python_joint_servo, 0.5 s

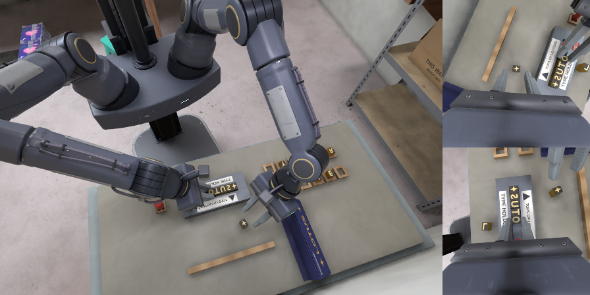R joints 20 58 41 97 -45 34 -38, 514 -18 63, 11 51 -85, 98 -21 0, 20. L joints -14 63 -24 61 39 60 77, 632 55 82, 4 -53 -85, -100 -8 0, 36. Torso joints 516. Base. Camera 726 -86 723, -43 23 -88, 47 88 0
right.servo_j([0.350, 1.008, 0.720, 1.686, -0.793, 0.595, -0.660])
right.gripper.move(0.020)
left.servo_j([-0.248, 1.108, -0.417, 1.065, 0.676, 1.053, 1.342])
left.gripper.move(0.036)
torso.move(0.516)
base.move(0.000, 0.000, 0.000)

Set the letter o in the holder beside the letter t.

right.servo_j([0.349, 1.014, 0.714, 1.686, -0.797, 0.587, -0.659])
right.gripper.move(0.036)
